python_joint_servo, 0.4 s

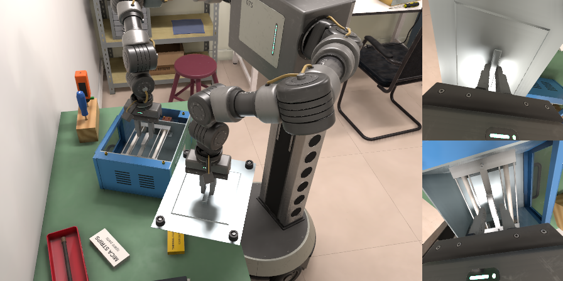R joints 96 6 -116 92 -65 4 127, 514 -67 164, 1 -1 -100, 75 -66 2, 30. L joints 107 38 -122 115 -66 3 31, 473 285 215, 0 0 -100, 73 -68 0, 14. Torso joints 835. Base. Camera 838 907 1040, -38 -64 -67, -87 50 2
right.servo_j([1.676, 0.100, -2.022, 1.605, -1.139, 0.074, 2.216])
right.gripper.move(0.030)
left.servo_j([1.868, 0.670, -2.130, 2.012, -1.144, 0.055, 0.543])
left.gripper.move(0.014)
torso.move(0.835)
base.move(0.000, 0.000, 0.000)

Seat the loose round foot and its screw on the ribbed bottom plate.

right.servo_j([1.793, 0.251, -2.024, 1.686, -1.157, 0.156, 2.073])
right.gripper.move(0.069)
left.servo_j([1.841, 0.547, -2.082, 1.995, -1.150, 0.062, 0.665])
left.gripper.move(0.000)
